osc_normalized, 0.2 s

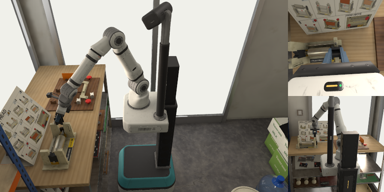R 540 258 176, 46 0 -89, 1 -100 0, 24. Base. Camera 84 1231 1099, -4 -78 -62, -100 4 1

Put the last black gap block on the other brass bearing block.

[0.000, 0.001, -0.024, 0.000, 0.000, 0.000, 0.99, 0.000, 0.000, 0.000]
